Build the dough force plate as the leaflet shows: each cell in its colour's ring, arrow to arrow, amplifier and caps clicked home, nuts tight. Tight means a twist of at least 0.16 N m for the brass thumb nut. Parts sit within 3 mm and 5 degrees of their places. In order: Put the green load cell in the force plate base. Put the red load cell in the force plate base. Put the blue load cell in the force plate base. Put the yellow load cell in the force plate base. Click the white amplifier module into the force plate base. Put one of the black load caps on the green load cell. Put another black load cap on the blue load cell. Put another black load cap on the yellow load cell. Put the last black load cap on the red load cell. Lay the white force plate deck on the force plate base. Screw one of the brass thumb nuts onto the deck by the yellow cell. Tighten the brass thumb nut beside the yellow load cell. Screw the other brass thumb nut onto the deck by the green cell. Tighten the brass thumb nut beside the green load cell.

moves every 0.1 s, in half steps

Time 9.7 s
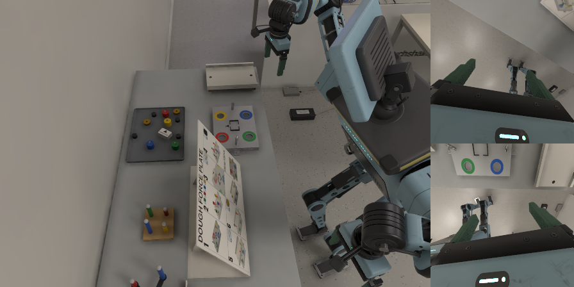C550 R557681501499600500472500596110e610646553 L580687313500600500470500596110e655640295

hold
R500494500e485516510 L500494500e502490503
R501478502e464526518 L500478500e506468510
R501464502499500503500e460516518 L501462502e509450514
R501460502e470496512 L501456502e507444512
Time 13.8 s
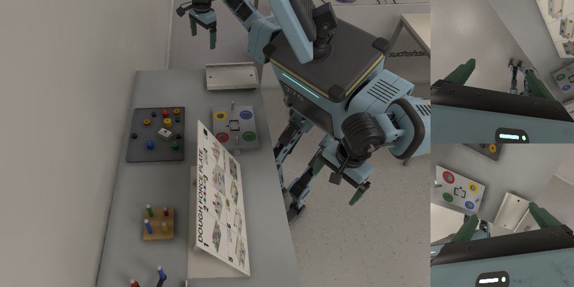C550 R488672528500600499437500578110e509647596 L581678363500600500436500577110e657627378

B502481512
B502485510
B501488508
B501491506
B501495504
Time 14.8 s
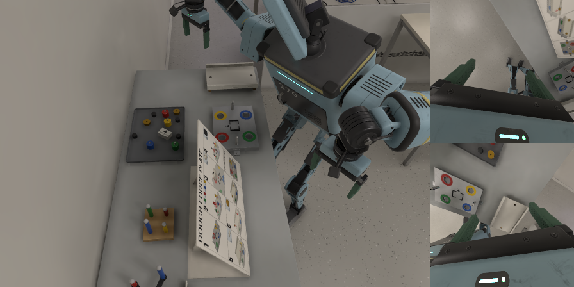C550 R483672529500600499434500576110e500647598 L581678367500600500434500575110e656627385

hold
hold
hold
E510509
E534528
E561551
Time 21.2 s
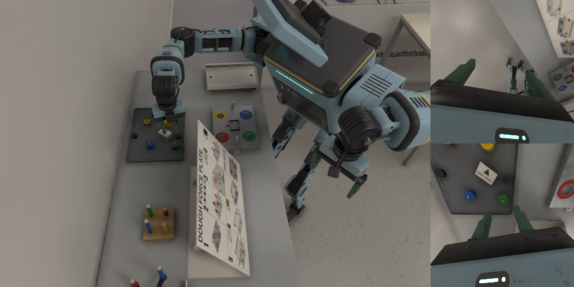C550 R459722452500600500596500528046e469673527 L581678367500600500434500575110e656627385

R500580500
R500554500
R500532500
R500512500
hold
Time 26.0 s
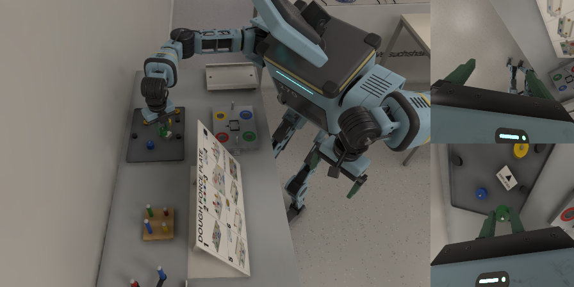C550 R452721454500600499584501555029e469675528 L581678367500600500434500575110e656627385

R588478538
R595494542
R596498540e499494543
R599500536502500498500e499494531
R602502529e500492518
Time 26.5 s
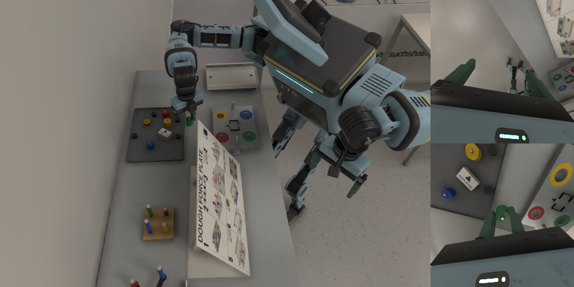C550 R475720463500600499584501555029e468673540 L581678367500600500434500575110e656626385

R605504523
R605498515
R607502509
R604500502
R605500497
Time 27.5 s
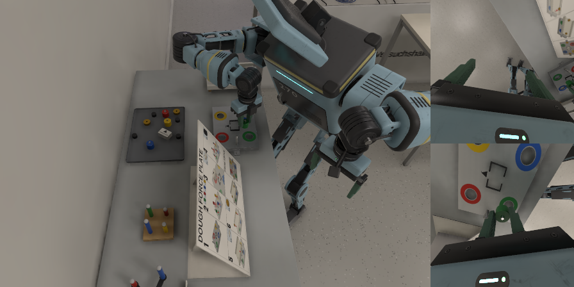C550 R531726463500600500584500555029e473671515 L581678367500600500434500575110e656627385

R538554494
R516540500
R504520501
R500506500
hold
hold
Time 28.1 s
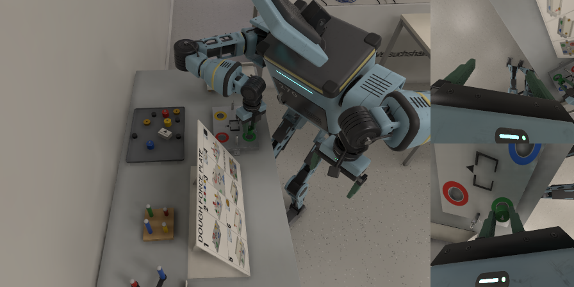C550 R535733463500600500584500555029e474676510 L581678367500600500434500575110e656627385

hold
hold
R501514496
R503526495
R503526497
R500520498
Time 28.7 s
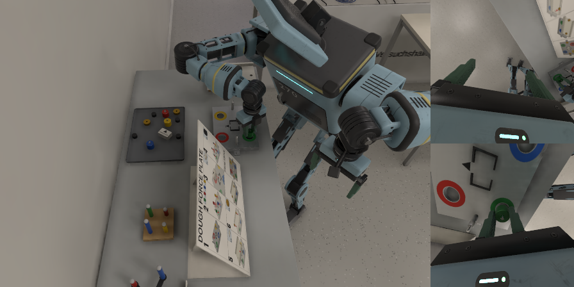C550 R535738462500600500584500555029e474679509 L581678367500600500434500575110e656627385

R500516498
R500512500e498502502
R500510500e498500502
R500510500e500504500
Re500504500
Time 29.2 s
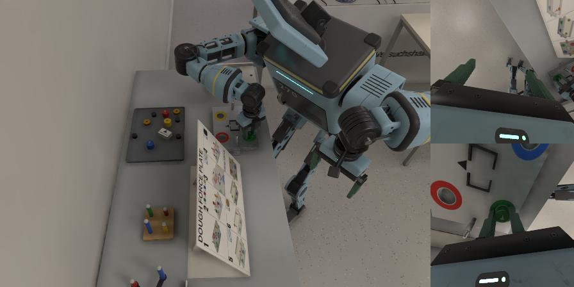C550 R535741462500600500584500555029e474680509 L581678367500600500434500575110e656627385

R500502500
hold
hold
R500502500500500498514
hold
R500500500500500500500
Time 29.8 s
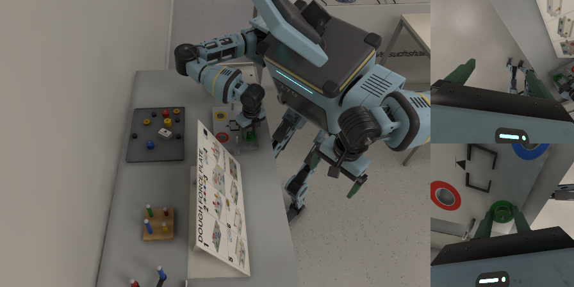C550 R535742462501600500584499555043e474681509 L581678367500600500434500575110e656627385

hold
hold
hold
R500480500
R498458502500498500503
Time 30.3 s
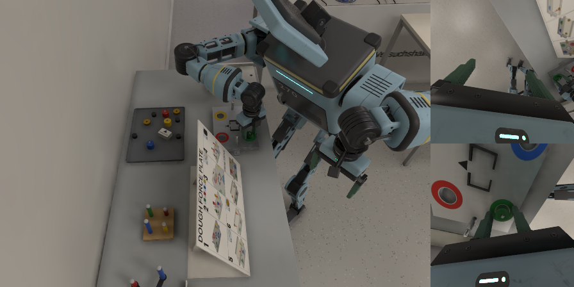C550 R535738462500600500583500555045e474680509 L581678367500600500434500575110e656627385

R487434505500496500500
R471422510500494500500
R446436521500494500500
R422462530500492500500e476478589
R408484537500492500500
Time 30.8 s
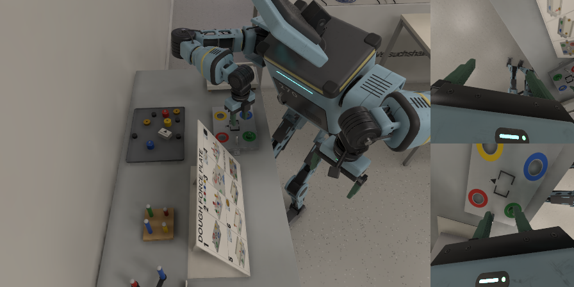C550 R521723467501600499580500560046e471671522 L581678367500600500434500575110e656627385

R404496538500492500500
R404500536502492500500
R404502536502492502500
R404502536500492502500
R404502536500492502500e507502577
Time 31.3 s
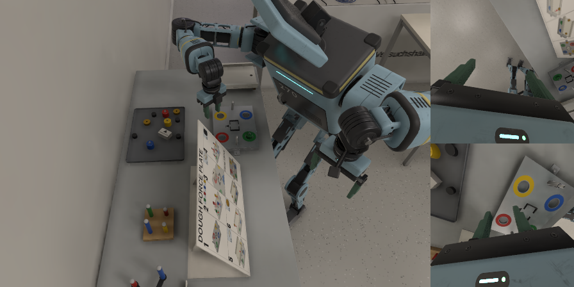C550 R495723478501600500575500566046e468675548 L581678367500600500434500575110e656627385

R404500536500492500500e510502568
R404500536500492500500e511506562
R406502537502492502500
R404498536500492502500
R404504536500492500500
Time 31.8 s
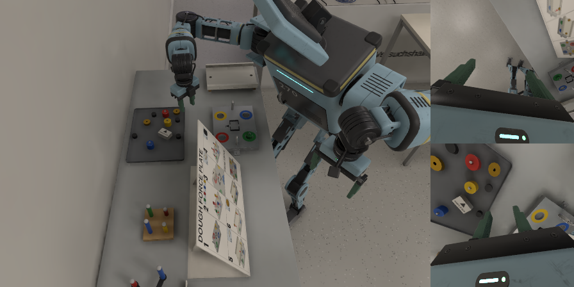C550 R469723488501600500570500572046e471676564 L581678367500600500434500575110e656626385

R404504536500492502500
R406512535500492502500
R411522534500492500500
R428540527502492500500
R449554519502494502500
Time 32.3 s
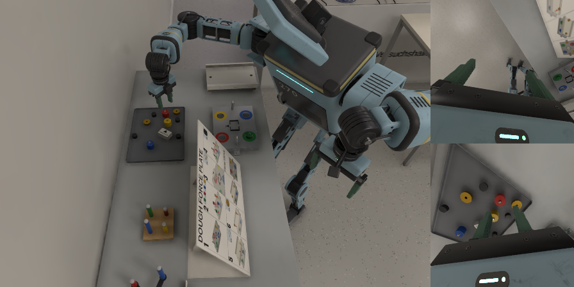C550 R446730497501600500564499577046e473679569 L581678367500600500434500575110e656626385

R474546508500496502500
R491528502
R500512500
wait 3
R500500500
hold
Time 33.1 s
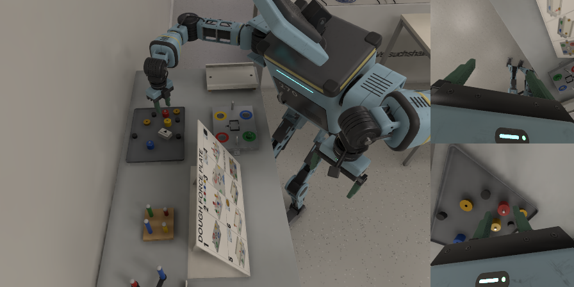C550 R444736498500600500563500577046e473681569 L581678367500600500434500575110e656626385

hold
R504516499
R506530499e500502502
R504534501
R502530500
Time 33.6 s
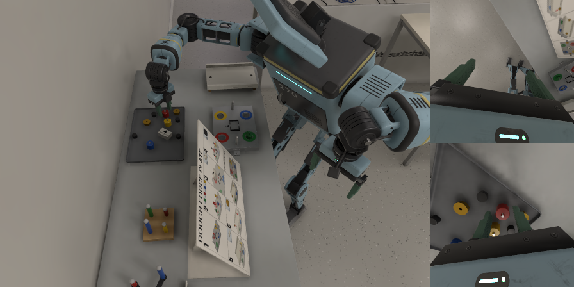C550 R445741498500600500563500577046e473682569 L581678367500600500434500575110e656627385

R502518498
hold
R500500500
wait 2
R500500500500500500460
R500500500500500500460
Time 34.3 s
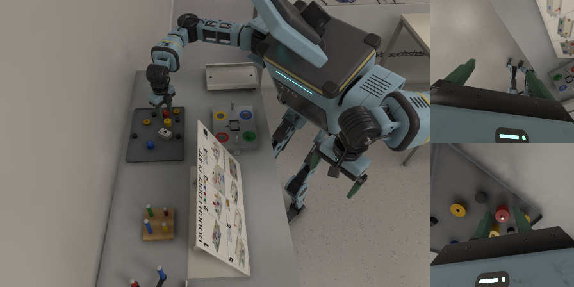C550 R445743498500600500563500577041e473683569 L581678367500600500434500575110e656627385

R500500500500500500460
hold
hold
hold
R500488500
R500468500
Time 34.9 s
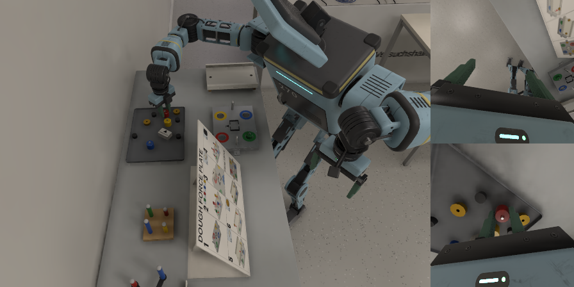C550 R445742498500600500563500577029e473682569 L581678367500600500434500575110e656627385

R500440498
R505414495
R523410487
R549426472
R571452458e493476476
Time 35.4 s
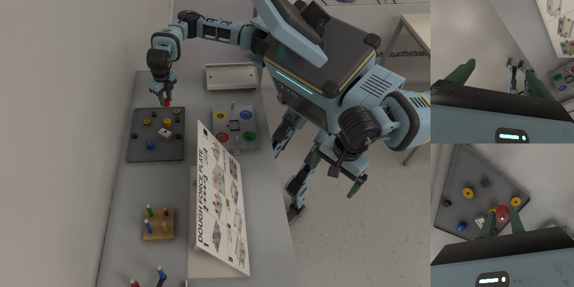C550 R450723495500600500564500577029e472677568 L581678367500600500434500575110e656627385

R585478451
R589496448
R592502447
R592500447
R592498447
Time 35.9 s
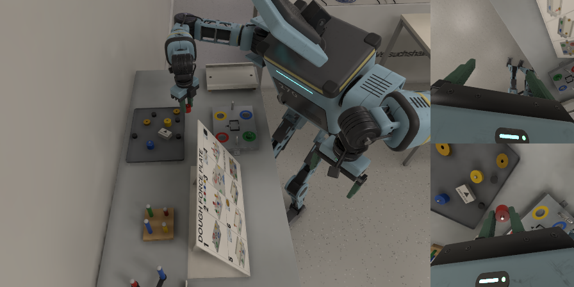C550 R474720480500600500564500577029e470675556 L581678367500600500434500575110e656627385

R592498447e492486435
R592500447
R589508448
R589520450
R575534455
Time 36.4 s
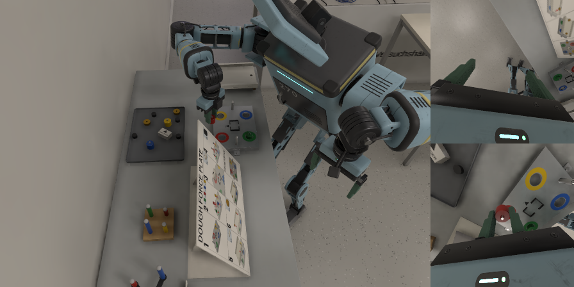C550 R499722466500600500564500577029e468673536 L581678367500600500434500575110e656627385

R556554467e504518446
R533554483
R514536493
R502518498
hold
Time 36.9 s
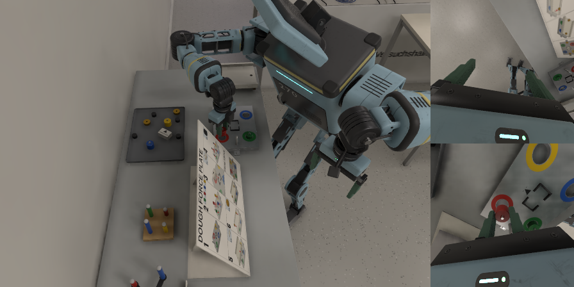C550 R507733461500600500563500577029e469678528 L581678367500600500434500575110e656627385

hold
hold
hold
hold
R500514500
R498528500
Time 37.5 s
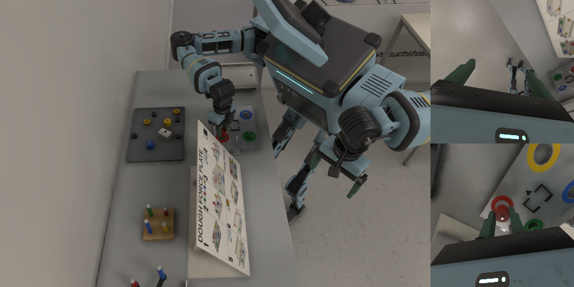C550 R507735461500600500563500577029e469678528 L581678367500600500434500575110e656627385

R498528500500500498500
R500520500
R500516500
R500512500
R500512500
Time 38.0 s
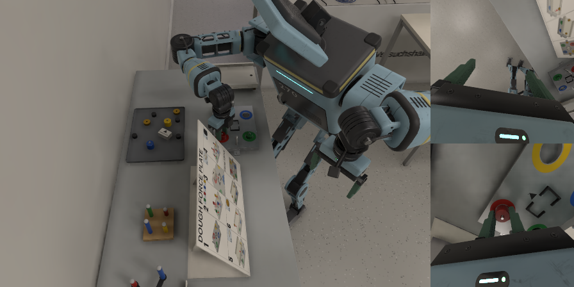C550 R507740461501600500563500577029e469682528 L581678367500600500434500575110e656627385

R502510500
R502506500
hold
hold
R500502500500500500514
hold
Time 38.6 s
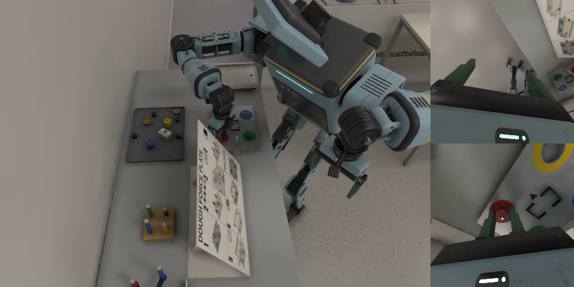C550 R507741461500600500563500577029e469682528 L581678367500600500434500575110e656627385

hold
hold
hold
hold
R500476500
R496450499500500500503
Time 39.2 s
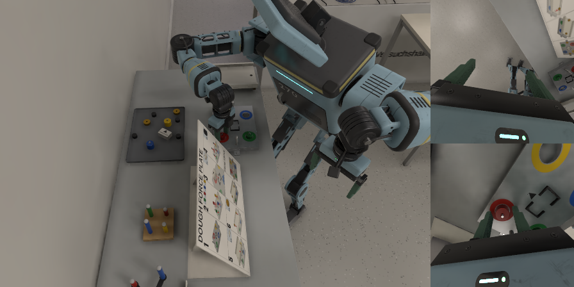C550 R507738461501600500563500577043e469682528 L581678367500600500434500575110e656627385

R478426497
R456418494
R428442492e500464520
R402472489e499480522
R390490486e498500518
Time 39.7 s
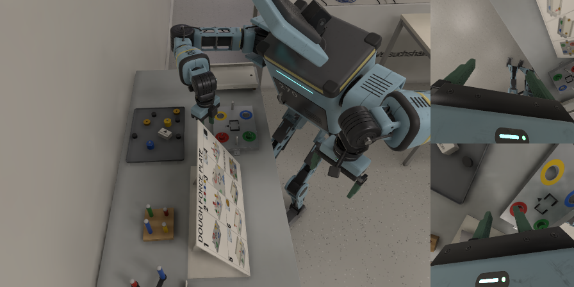C550 R492724459501600500564499577046e469673532 L581678367500600500434500575110e656627385

R388498486e498508508
R388504486e499506504
R388500486
R388502486
R388506486
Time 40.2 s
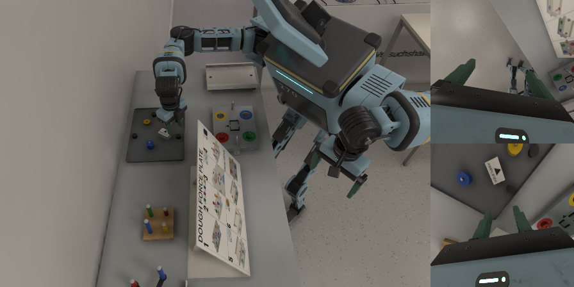C550 R462723456501600500564499577046e469675532 L581678367500600500434500575110e656627385

R389510484
R393518485
R411538486
R433554489
R462550494
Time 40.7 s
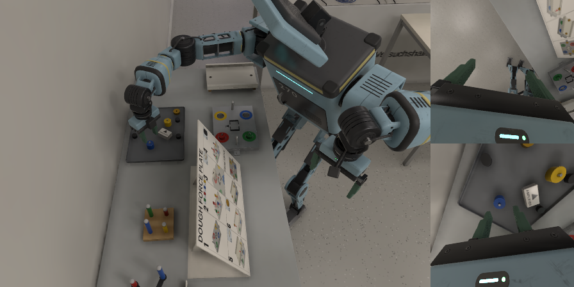C550 R436731453502600500563499577046e470679521 L581678367500600500434500575110e656627385

R486532497
R498516500
hold
R500500498
hold
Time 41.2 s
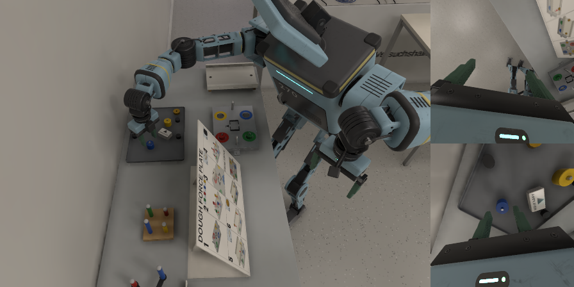C550 R434735453501600500563499577046e471681520 L581678367500600500434500575110e656627385

hold
hold
R498516502
R497532503
R497538503
R500532502
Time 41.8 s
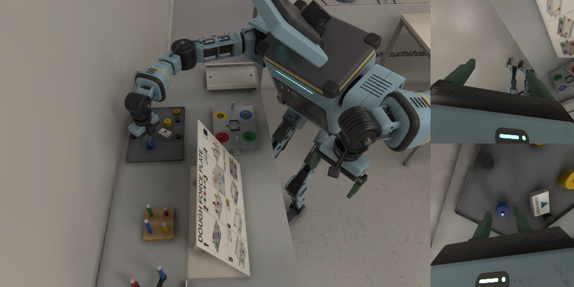C550 R434740453501600500563499577046e471683520 L581678367500600500434500575110e656627385

R500520500
hold
hold
hold
R500500500500500500460
R500500500500500500460
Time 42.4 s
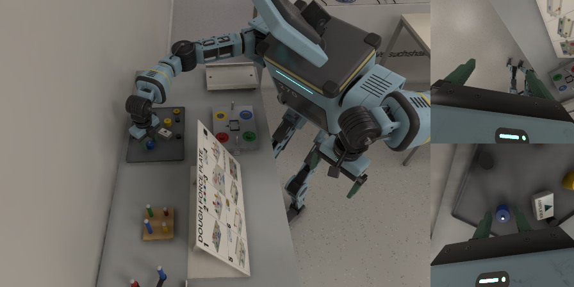C550 R434743453500600500563499577043e471684520 L581678367500600500434500575110e656627385

R500500500500500500460
R500500500500500500470
hold
hold
R500488500
R500466500
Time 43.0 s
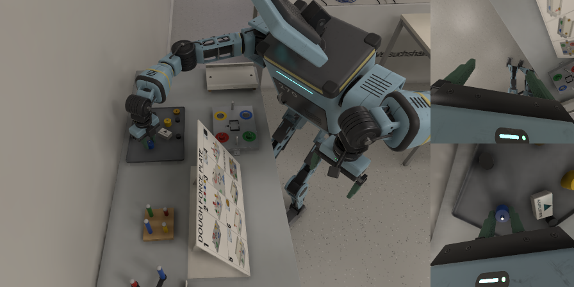C550 R434741453500600500563499577029e471684520 L581678367500600500434500575110e656627385

R500436500
R500412500
R500410500
R500430500
R500458500
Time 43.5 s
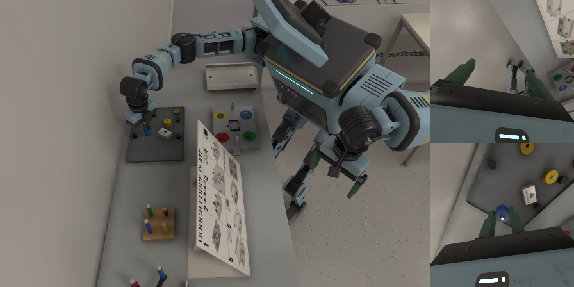C550 R434721453501600500564500577029e471675520 L581678367500600500434500575110e656627385

R500482500
hold
hold
B496498500
B485494500
R502498502 B470488500
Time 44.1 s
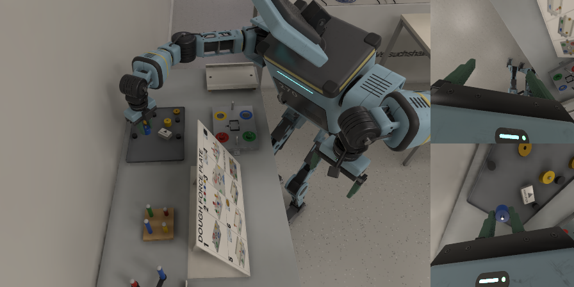C550 R434721455501600501563499577029e472674522 L582679368500600500434500575110e657627388

R505494507498500502500 B459484500
B455482499
B459483499
B470488500
B486494500
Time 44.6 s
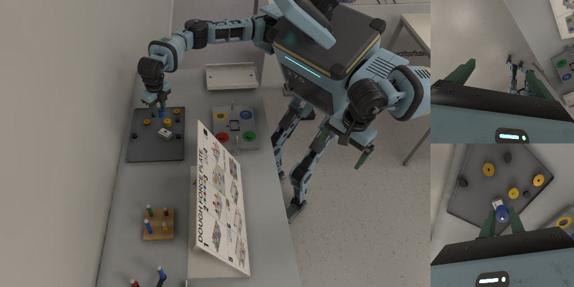C550 R446720477500600499564501577029e482674543 L593677391500600499434500575110e667627408

hold
hold
hold
hold
hold
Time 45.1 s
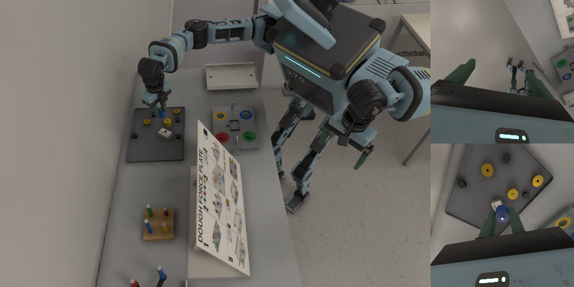C550 R445720476500600500564500577029e482674543 L592678390500600500434500575110e667627408

hold
hold
hold
hold
R521498505
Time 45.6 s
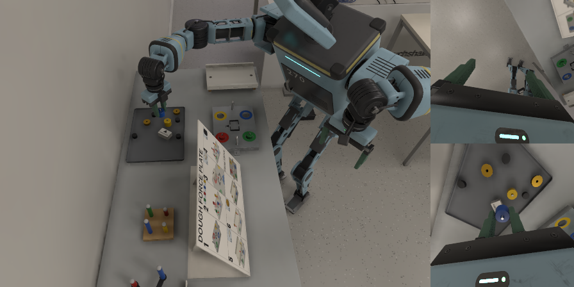C550 R445720477500600500564500577029e483674544 L592678390500600500434500575110e667627408

R545498510
R572498516
R592498520
R602500522
R604500521
